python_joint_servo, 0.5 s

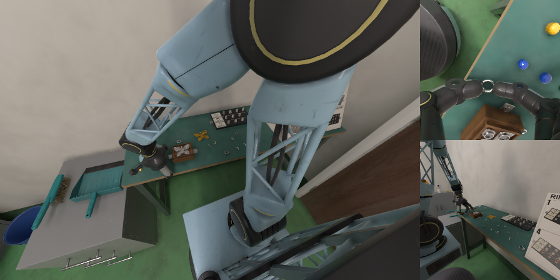R joints -3 6 42 134 -19 39 35, 402 274 17, 13 -5 -99, 90 41 10, 14, tips 0 -23 158, 30 111 167, 0 15 160, -30 111 167. Torso joints 257. Camera 12 177 624, 60 -22 -77, -35 -94 0
arm.servo_j([-0.055, 0.113, 0.736, 2.343, -0.329, 0.683, 0.615])
arm.gripper.move(0.014)
arm.move_thumb(0.000, -0.023, 0.158)
arm.move_index(0.030, 0.111, 0.167)
arm.move_middle(0.000, 0.015, 0.160)
arm.move_ring(-0.030, 0.111, 0.167)
torso.move(0.257)

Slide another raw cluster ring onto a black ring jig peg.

arm.servo_j([0.084, -0.035, 0.650, 2.348, -0.118, 0.719, 0.101])
arm.gripper.move(0.000)
arm.move_thumb(0.000, -0.020, 0.157)
arm.move_index(0.030, 0.110, 0.168)
arm.move_middle(0.000, 0.012, 0.159)
arm.move_ring(-0.030, 0.111, 0.168)
